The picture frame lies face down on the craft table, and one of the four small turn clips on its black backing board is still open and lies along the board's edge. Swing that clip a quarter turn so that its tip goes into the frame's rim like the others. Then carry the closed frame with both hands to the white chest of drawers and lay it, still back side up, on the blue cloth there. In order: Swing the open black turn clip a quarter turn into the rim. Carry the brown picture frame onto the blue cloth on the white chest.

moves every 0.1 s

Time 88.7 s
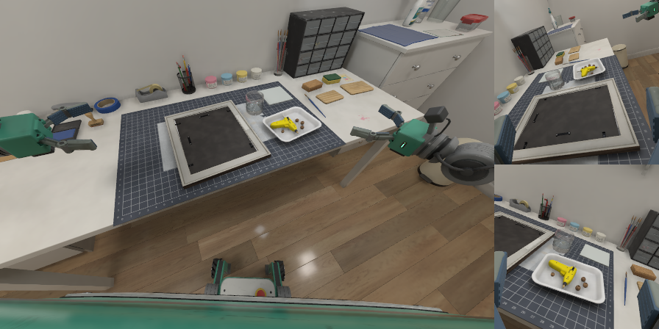C553 R583573344441508580580491560116e645500260 L410563325585514551550508414116e379475274

R500498499 L500499499
R493500501500499498500 L503500504500499500500
R481503504499497495500 L508503512499498501500
R468506509497494491500 L514507523497497502500
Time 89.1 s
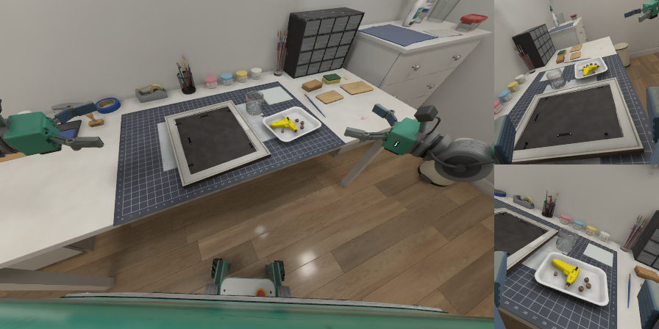C553 R578574346439512578577488562116e643499264 L412564329584516552552508415116e380475275

R457508512496491488500 L519510531496496502500
R464507510497493489500e476492526 L516508526e513505517
R482503503498497495500e499506506 L508503511499498501500
Re517517491
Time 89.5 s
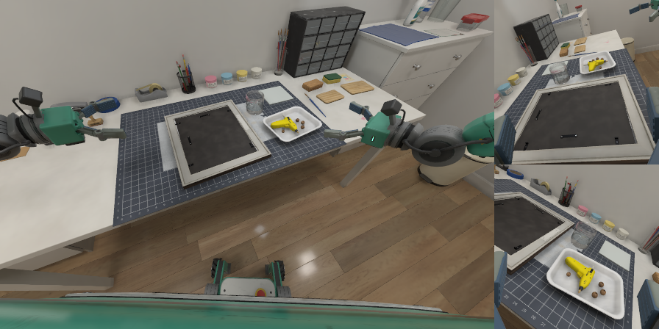C553 R566577349435523573570482569116e636496272 L418567338582519555555506416116e385477280

Re522521487
R502498498500499500460e520522487 L501498498500500500460
R489502504499497496460e503510503 L506503510499499500460
R470507509497493490460 L515508524497497502460
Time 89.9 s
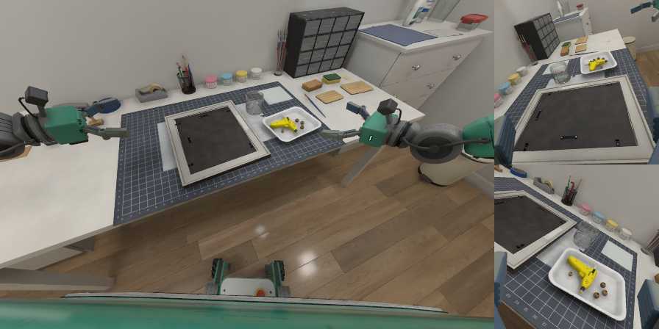C553 R564577350434524571569481570116e642504269 L418567339581519555555506417116e385477282

R456510512496490486500 L520511534496495503500
R454511513496490485500 L521513537496494502460e521509522
R457511511496490485460 L522512536496494502460e523510523
R460511509495490484460 L523512535496494503460e524509521
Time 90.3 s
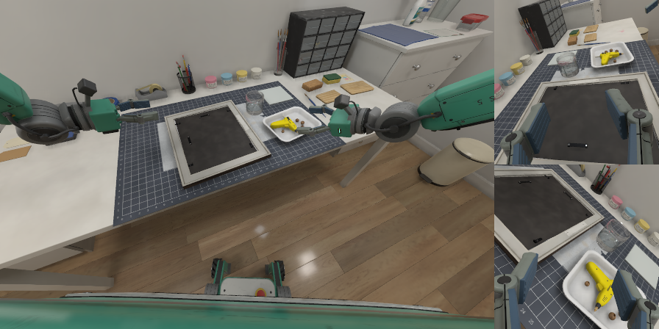C553 R546583355431542559553473581076e624496284 L428573354576525559561503421060e393480290

R463510509495490484460 L523512535495494503460e525510520
R465511509496490485460 L523512535495494503466e526511519
R467511508496490485460 L524512535495494503500e527511519
R468511507496490485473 L524513535495493504500e528512518
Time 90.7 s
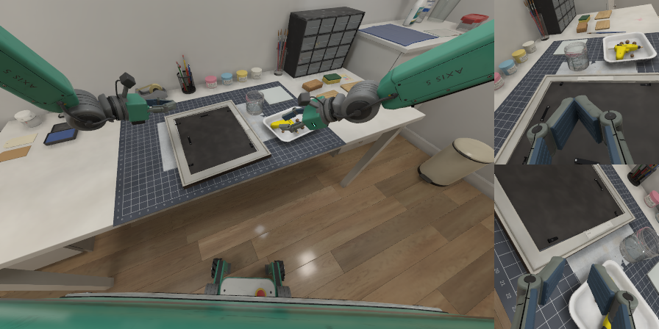C553 R531588359435561545533469589027e609494293 L438579370570533563567500426000e404484297

R471511507496490485500 L524514535495493504500e529513517
R476512507496491485500 L524514534495493504500e529516517
R479511506495491486500 L523514534494492504500e529517516
R477511504495490486500 L522515534494492504500e529518515
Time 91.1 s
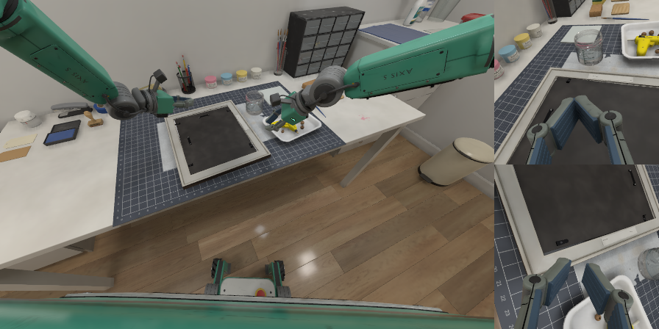C553 R519594363445577532513470594016e607509301 L447586385562542567574498433000e415490304

R479512503496489485500 L522516534493491504500e529520514
R481512503496489485500 L521516534493491504500e529522513
R483512503496490485500 L521517533493490505500
R485511503496490485500 L521519533492489506500
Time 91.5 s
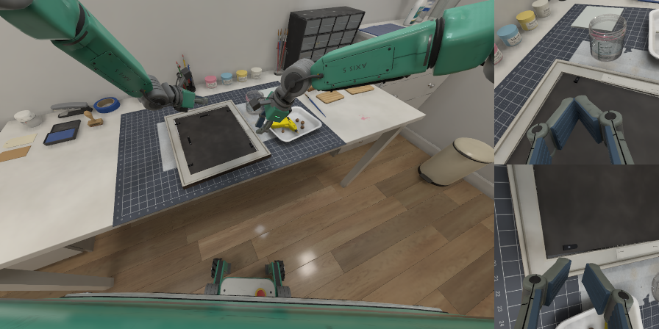C553 R510600365462591517489477597016e593515307 L458595402548554569583496445000e427498309

R488512502496490485500 L520520531491488506500
R490512501496490485500 L518520527491488506500
R492510500496492487500 L514518519492490505500e504530510
R495507500497494490500 L508512512494492504500e498525508
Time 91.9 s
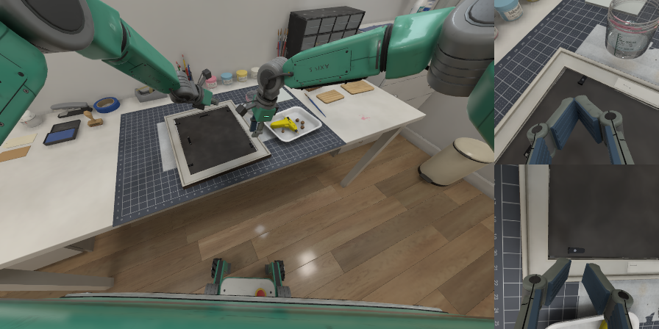C553 R506605366480598507472487595016e578519311 L465604412534566567591496458000e434509313

R497505500498495492500 L502508509496493503500e508520505
R498505499498495492500 L502508507496493503500e528517501
R499506499498494492500 L504510503495493504500e547519499
R499507499498493491500 L504511502494493504500e556524494
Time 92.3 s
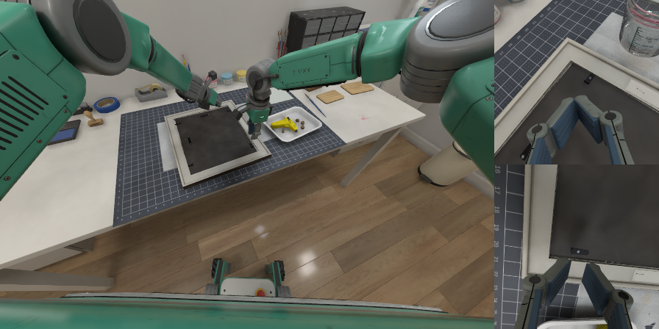C553 R505608366490599503464493593016e570522312 L466608416525572565594498466000e443516313

R500506499498494491500 L504509501495493503500e547526493
R500504499498496493500 L503505499496494503500e531522495
R501502498499497496500 L500503498497496502500
hold
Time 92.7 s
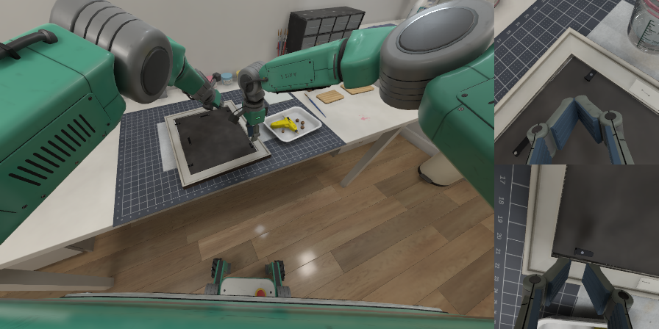C553 R505611366500600500457500590016e563525312 L467611417517577562596500474000e457523311

R501499499
hold
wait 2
L499497497
R500497498 L499496496
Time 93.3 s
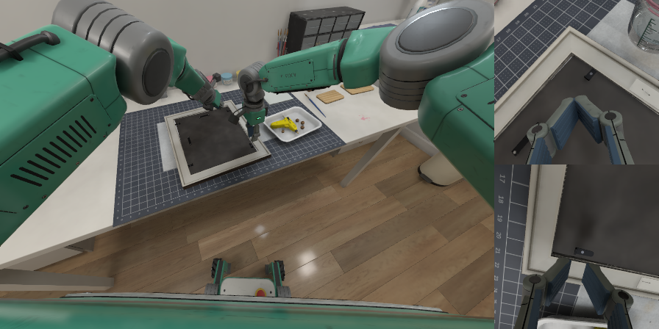C553 R505611366500600500457500590016e562525312 L467611417517577562597500474000e457523311

L499496496
R501497498
hold
hold
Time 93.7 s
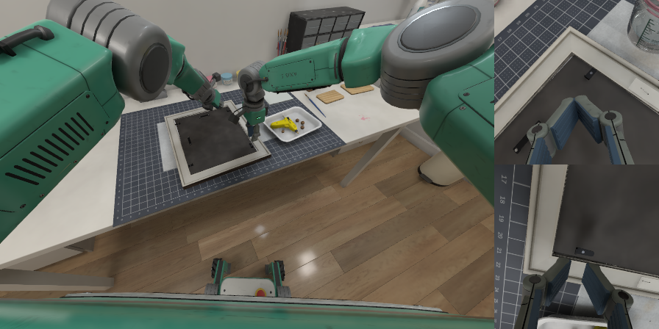C553 R505610366500600500457500590016e563525312 L467611416517577562597500474000e457522311

hold
R500504497 L498503496
R500510496500501499500 L497509495
R500515497 L498514495e492512504
R499516498 L499515497e492515504
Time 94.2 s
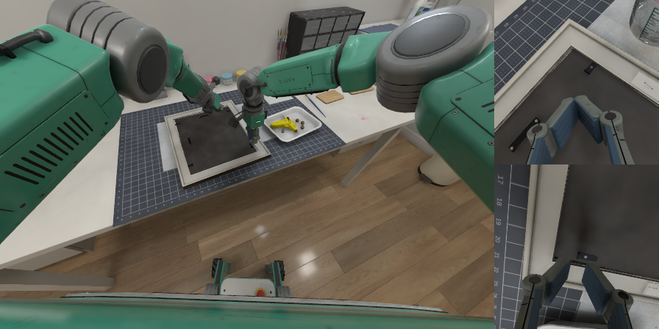C553 R505615366501600500458501591016e562527312 L466615415517577562597500474000e455523312

R499516498 L499514498501499500500e495517504
R500513498 L499512498e496517504
R501510499 L499511497e499516502
R501508499 L500509497e501516502
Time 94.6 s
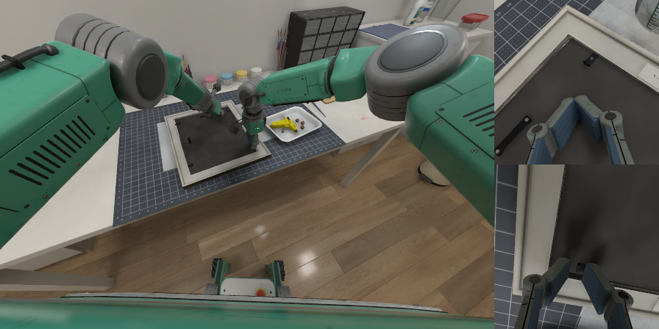C553 R504621365501600500458501591016e561531312 L466621415516576562597500475000e453528313

R501505499 L500506497e501513501
R501503498 L500503498e501511500
L500504498e502512500
R500500499 L500506498e501513501
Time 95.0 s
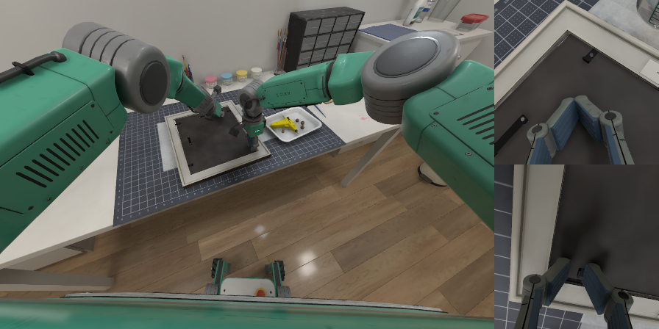C553 R505623365501600500458500591016e560532313 L466623416516576563597500475000e453529314

R500500500500500500484 Le499511501
hold
hold
hold
hold
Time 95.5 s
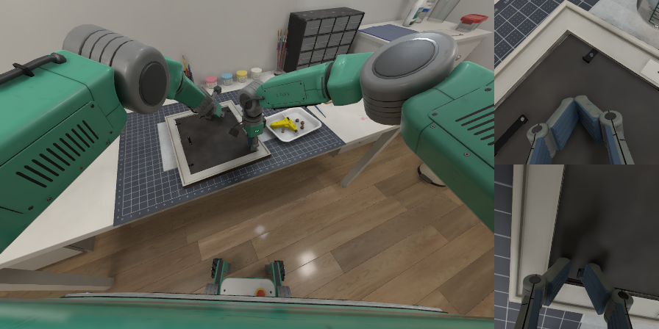C553 R504623366501600500458500591016e560533313 L466623416516576563597500475000e452530314

hold
hold
hold
hold
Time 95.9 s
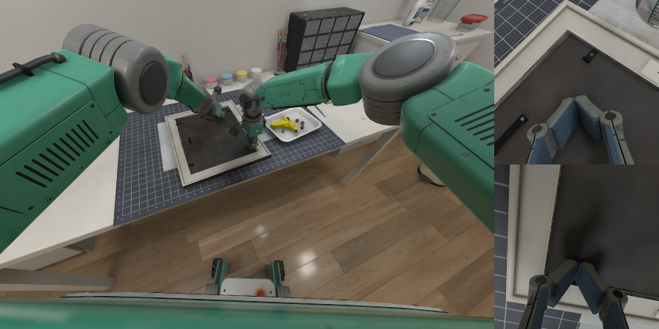C553 R504623366500600500458500591002e560533313 L467623416516576563597500475000e452530314

hold
R501499498500508500500
R500499498500516500500
R499499498500519500500
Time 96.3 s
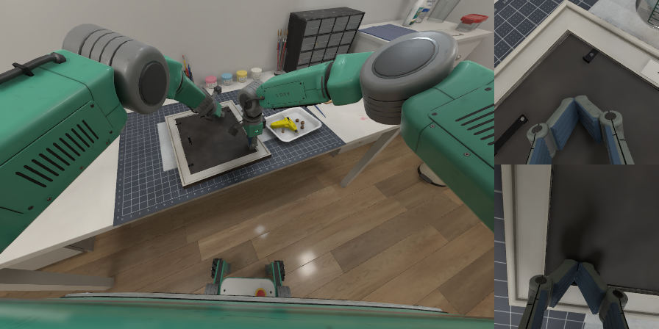C553 R504623366500600501468499595002e560533313 L467623416517576563597500475000e452530314

R499499498500520500500
R499499498499521500500
R499499498499521500500
R499499498500520500500
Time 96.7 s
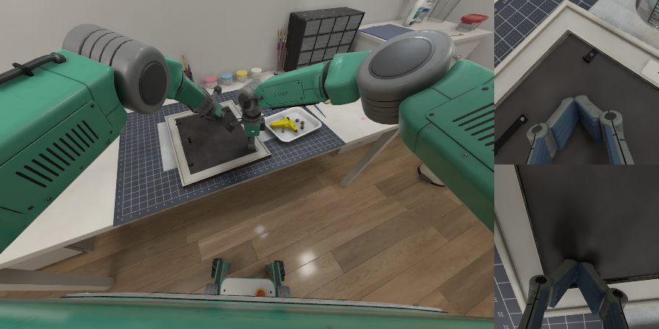C553 R503623366500600500493500600002e559532312 L467623416517576563597500475000e452530314

R499499498500520500500
R499499499500521500500
R499499499499521500500e493500498
R499499499499521500500
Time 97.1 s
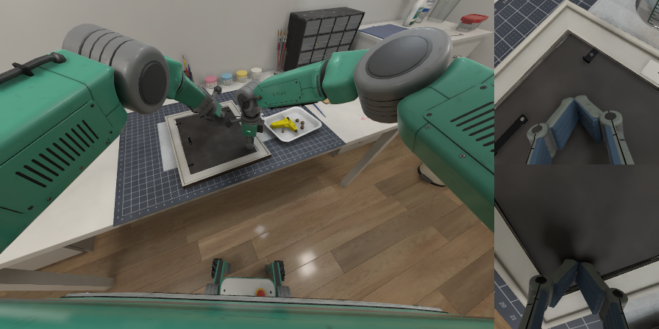C553 R503623366500600500525500597002e557531312 L467623416517576563597500475000e452530314

R499500499500520499500
R499500499500518499500
R499501500500517500500 L499506497
R499503500500516500500 L499507497
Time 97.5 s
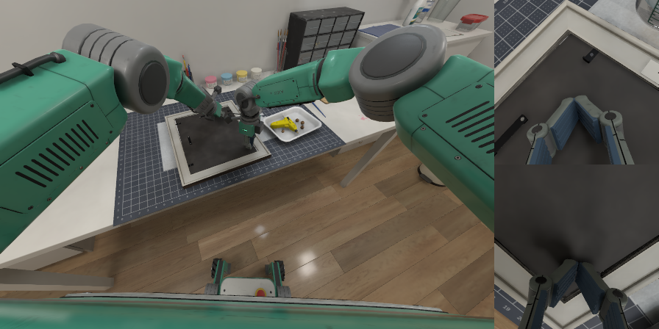C553 R502623367500600500549499587002e555531312 L467623416516576563597500475000e452530314

R499504500500516500500
R498505501500517500500 L499508497
R498506501500517500500 L500508496
R498507502500517500500 L500509496
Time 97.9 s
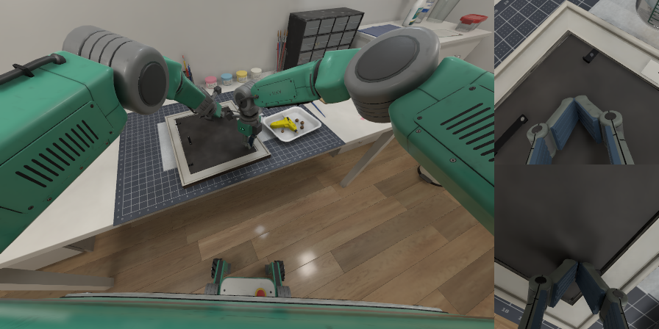C553 R502623368501600500567499574003e553531312 L466623416516575564597501475000e452530315

R497508502500517501500
R497509503500517501500 L500510495
R496510503500515501500
R496510503501511501500 L501510495
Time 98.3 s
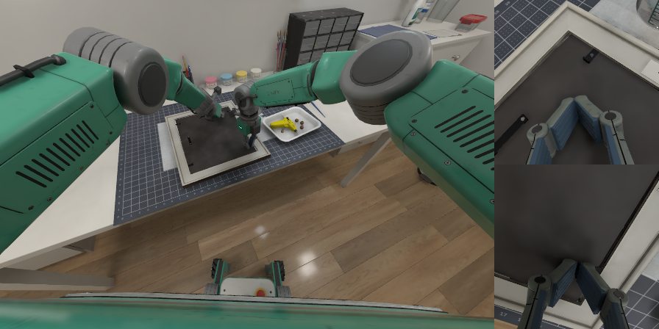C553 R501623368501600499580500560004e551533312 L466623417516575564597501475000e451531315

R496510503501507501500
R495510503501504501500
R495510503501504501500 L501510494
hold
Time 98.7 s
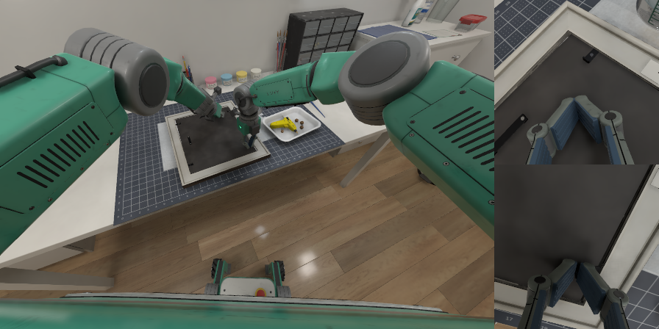C553 R501623369501600499585499553005e551533312 L466623417516575564597501475000e451531316

hold
hold
hold
hold
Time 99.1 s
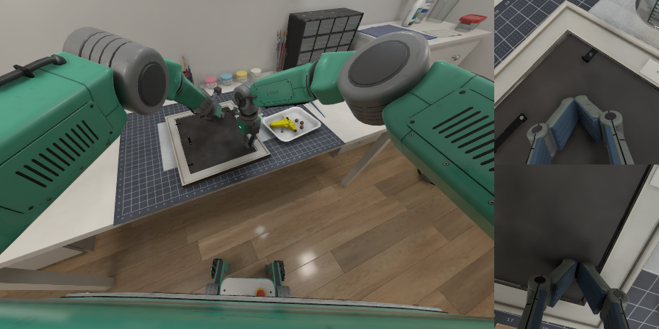C553 R501623369501600500585499552004e551533312 L466623417516575564597501475000e451531316

hold
hold
hold
hold
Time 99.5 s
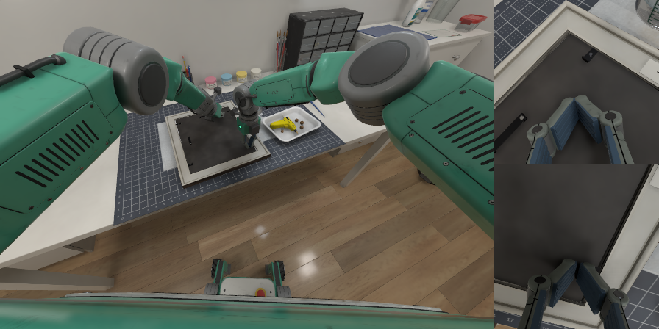C553 R501623369501600500585499552004e551533312 L466623417516575564597501475000e451531316

R495510503501502501500
R495510504501504501500
R495510504501505500500
R495510504501505500500
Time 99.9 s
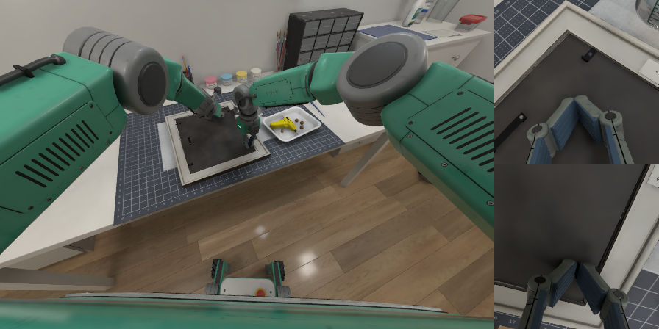C553 R501623369501600500586499550004e550533312 L466623417516575564597501475000e451531316

R495510504501504501500
hold
R496510503501503501500
R496510503
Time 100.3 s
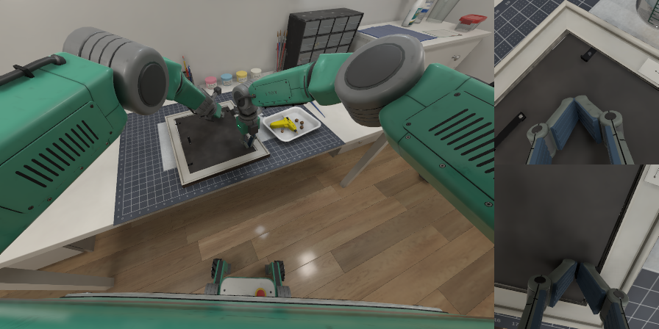C553 R501623369501600499588499547004e550533312 L466623417516575564597501475000e451531316

R496510503501503501500
hold
R496510504501503501500 L502510495
hold
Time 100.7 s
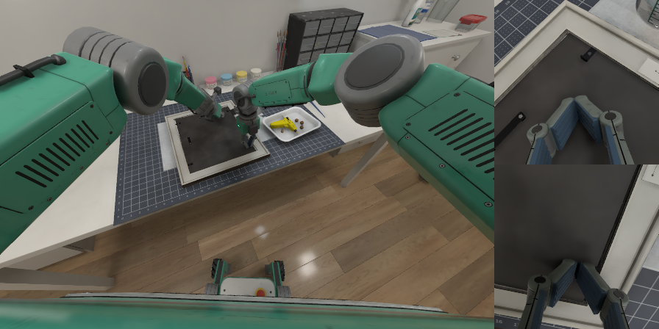C553 R500623369501600499589499545004e550534312 L466623417516575564597501475000e451531316

R496510504
R496510504501503501500
hold
R496510504501503501500
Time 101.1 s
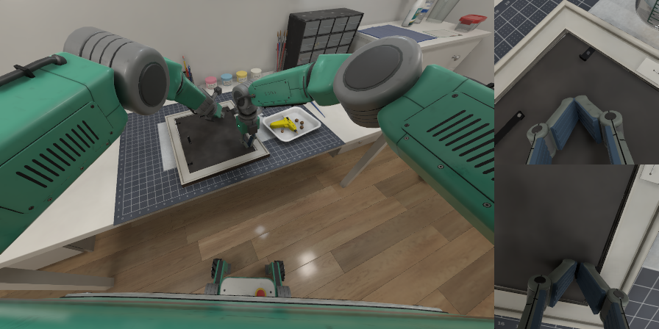C553 R500623370501600499590499543004e549534312 L466623417516575564597501475000e451531316

hold
hold
R496510503501502501500
L501510495
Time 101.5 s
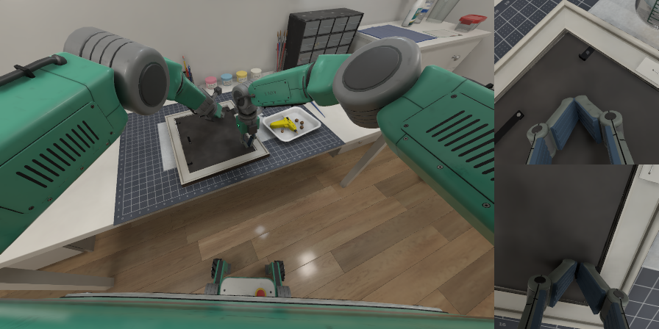C553 R500623370501600499591499542004e549534312 L466623417516575564597501475000e451531316

hold
hold
R496510504501503500500
R496510505501504500500 L501510495
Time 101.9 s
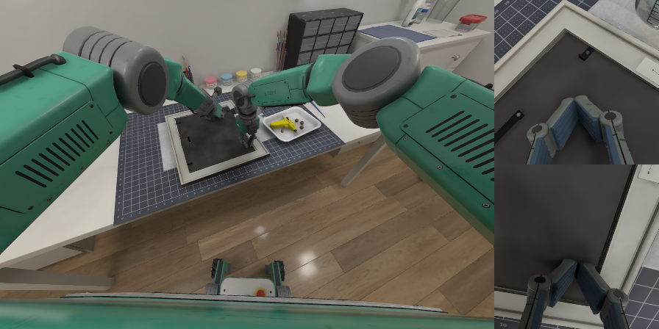C553 R500623370501600499591499541004e549534312 L466623417516575564597501475000e451530316

R495510505501504501500
R495510505501504501500
R496510504501504501500
R496510504501504501500
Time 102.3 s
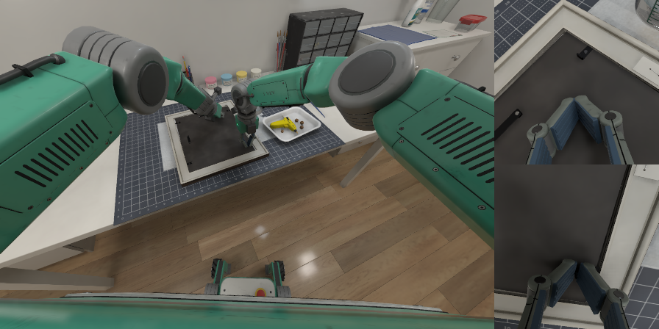C553 R500623370501600499593499538005e548535312 L466623417516575564597501475000e451530316

hold
R496510504501503501500 L502510495
hold
R496510504502503501500
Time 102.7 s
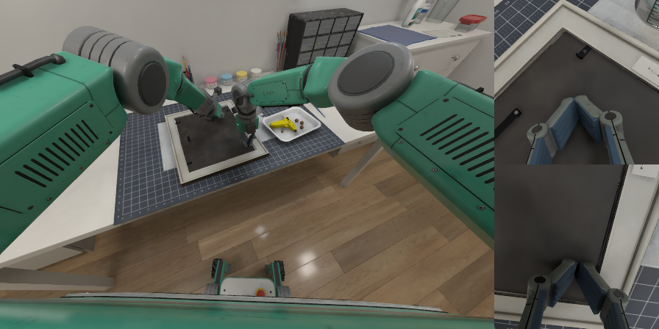C553 R500623371501600499593499536005e548535312 L466623417516575564597501475000e451530316

hold
R496510504501503501500 L502510495
hold
hold
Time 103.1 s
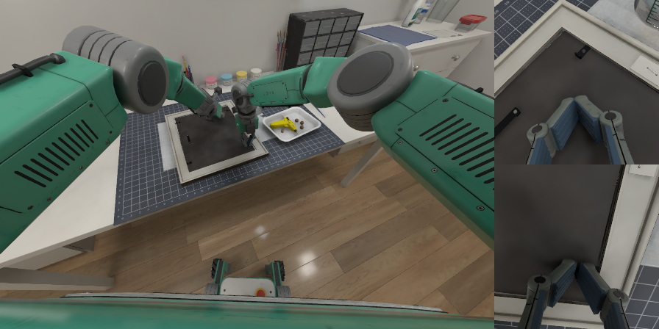C553 R499623371501600499594499533005e548536312 L466623416516575564597501475000e451530316

R496510504501503501500
L501510495
R496510504501503500500
hold
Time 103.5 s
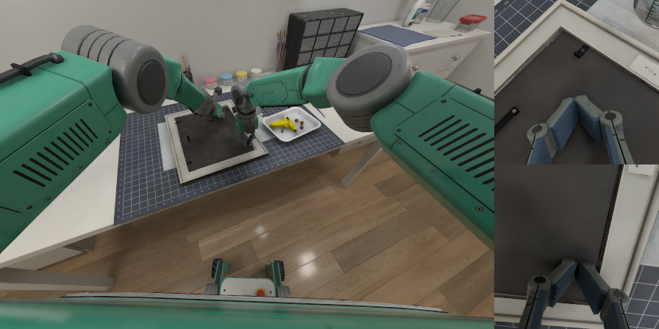C553 R499623371501600499595499531005e547536312 L466623416516575564597501475000e451530316

hold
hold
hold
R496510504 L501510495
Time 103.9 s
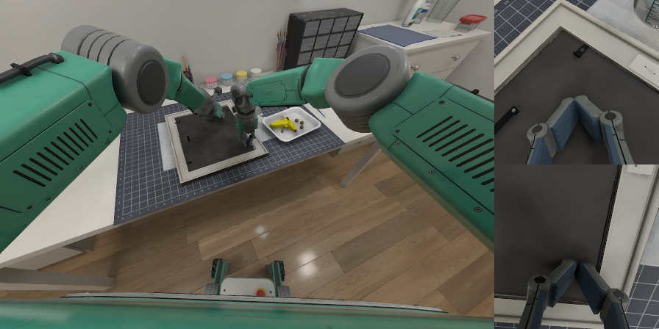C553 R499623371501600499595499531005e547536312 L466623416516575564597501475000e451530316

hold
R496510504
R496510504501502501500
R496510504
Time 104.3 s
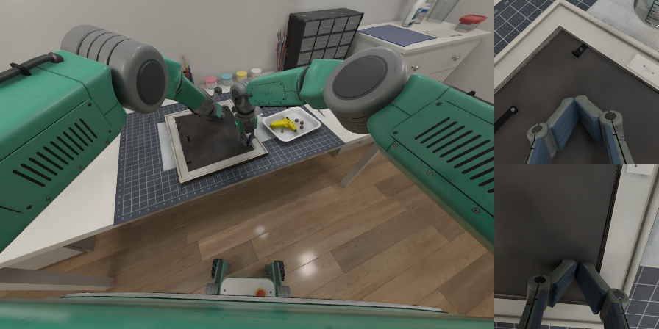C553 R499623372501600499595499531005e546537311 L466623416516575564597501475000e451530316

R496510504501503501500
L502510495
R496510504502503501500
hold
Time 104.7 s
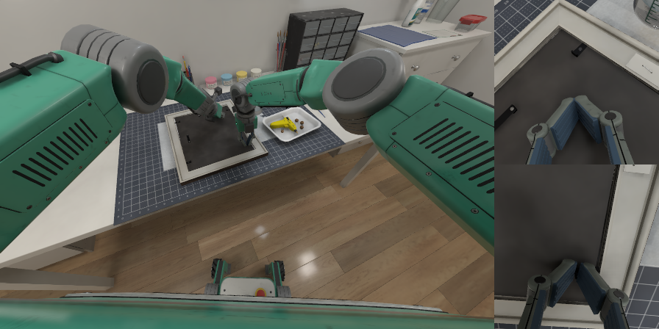C553 R499623372501600499596499529005e546537311 L467623416516575564597501475000e451530316

R497510504501503501500
hold
hold
R496510503501503501500
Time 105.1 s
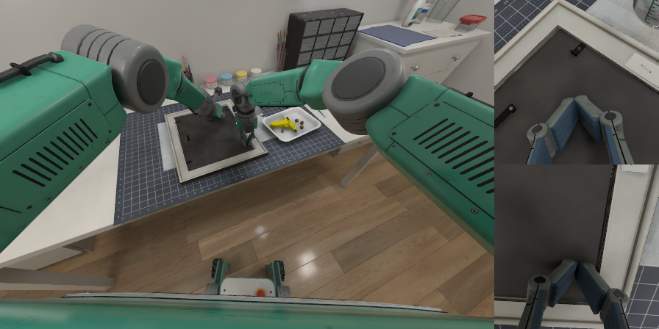C553 R499623372501600499596499527005e546537311 L467623416516575564597501475000e451530316

L502510495
hold
R496510503501502500500
R496510504501503501500
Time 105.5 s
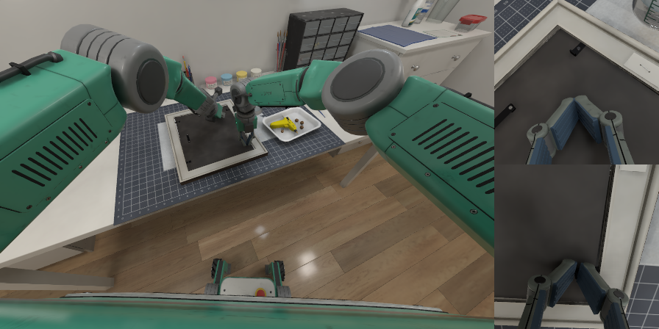C553 R498623372501600499597499525005e546538311 L467623416516575564597501475000e451530316

hold
R497510503
L501510495
hold
hold
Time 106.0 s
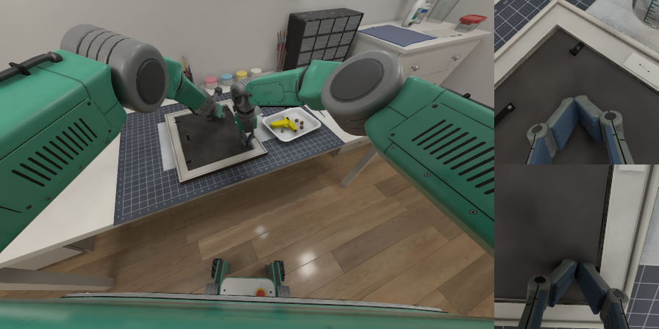C553 R498623372501600499597500524004e546538311 L467623416516575564597501475000e451530315

R497510503501503500500
R496510504501504500500
R496510504502504501500
R496510505502505501500
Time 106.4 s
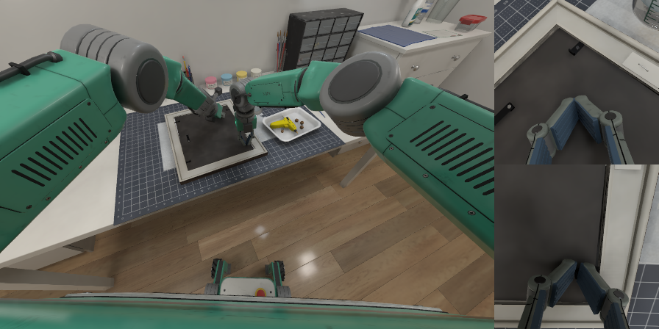C553 R498623373501600499598499521005e545538311 L467623416516575564597501475000e451530316

hold
R496510504501503501500 L502510495497501500500
R496510504501503501500
hold
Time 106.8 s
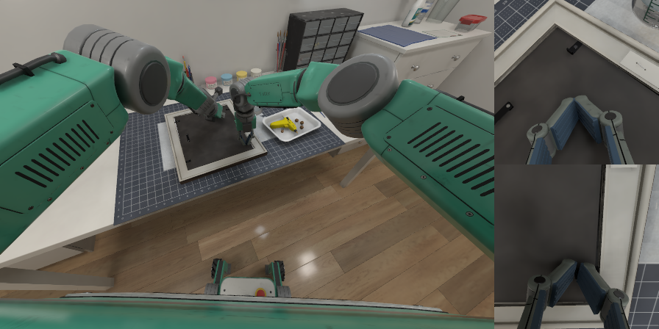C553 R498623373501600499598499518005e545539311 L467623416515575564597502475000e452530315

R496510503501503500500
L501510495
R497510503501503501500
hold
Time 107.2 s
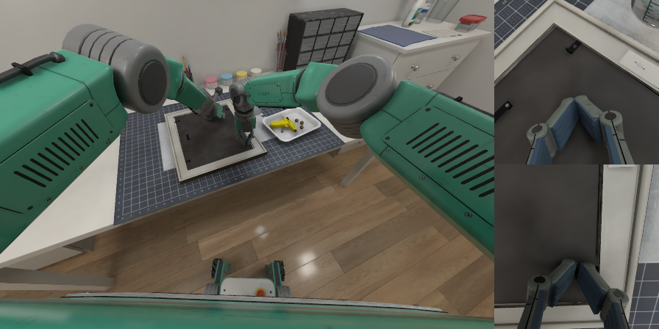C553 R498623373501600499599499516005e544539311 L467623416515575564597502475000e452530315

R496510503501503501500 L501510495
hold
R496510504501503501500
hold
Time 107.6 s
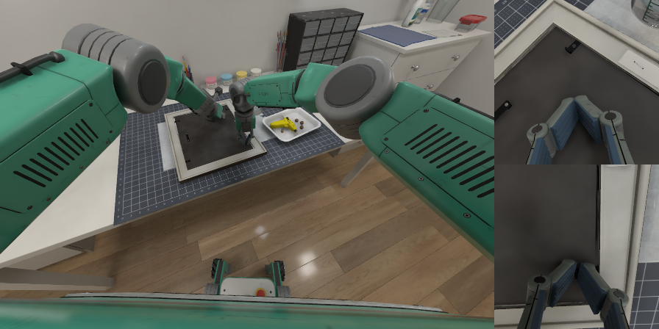C553 R498623373501600499599499514005e544539311 L467623416515575564597502475000e452530315

R496510503501503501500
L502510495
hold
L501510495
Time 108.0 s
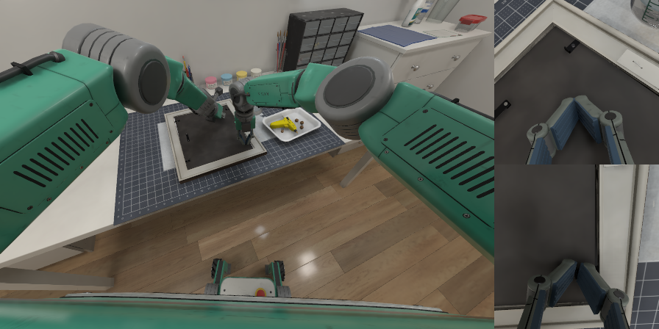C553 R498623374501600499599499513005e544539311 L467623416515575564597502475000e452530315

hold
hold
R497510503
R496510503501502501500 L501510495
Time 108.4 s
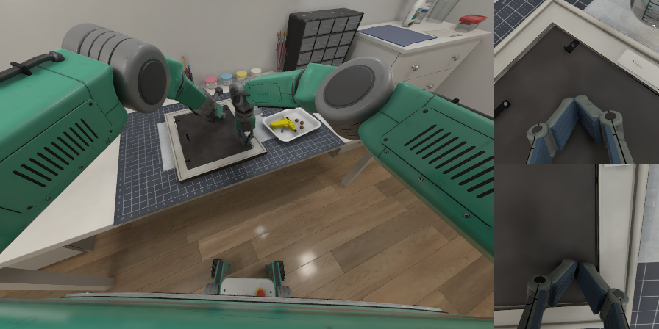C553 R498623374501600499599499513005e544539311 L467623416515575564597501475000e452530315

hold
R496510503501502500500
R496510504501502501500
R496510504501503501500 L501510495
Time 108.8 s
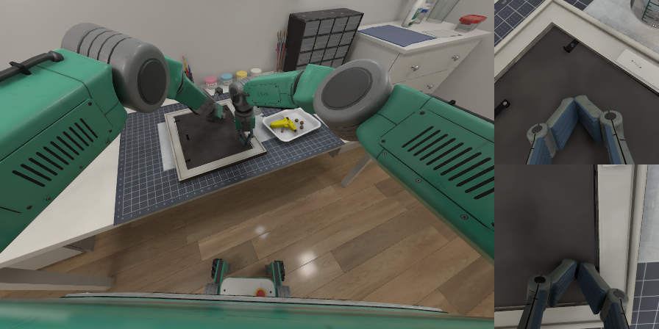C553 R497623374501600499599499511005e543540310 L467623416515575564597502475000e452529315

hold
R496510503
hold
R496510503501502501500
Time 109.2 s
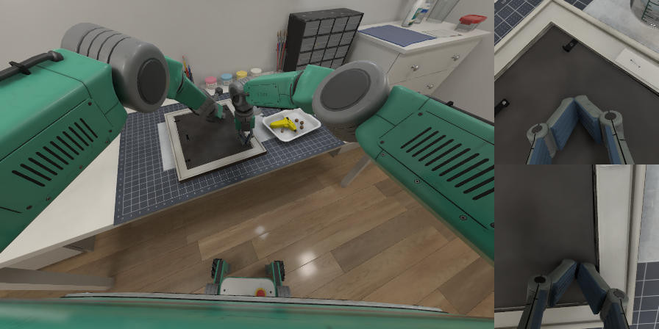C553 R497623374501600499599499510005e543540310 L467623415515575564597501475000e452529315

L502510495
R496510503501502501500
hold
R496510503501502501500
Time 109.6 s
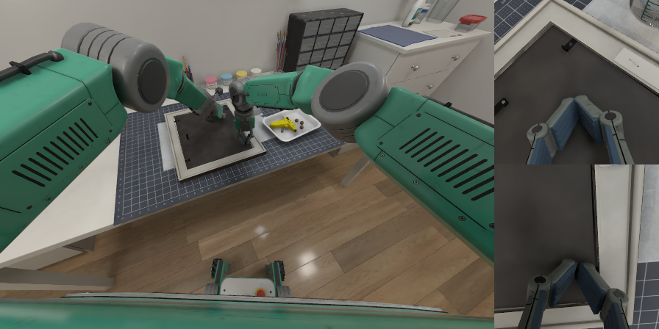C553 R497623374501600499600499509005e542541310 L467623415515575564597502475000e452529315

hold
R496510503
hold
hold
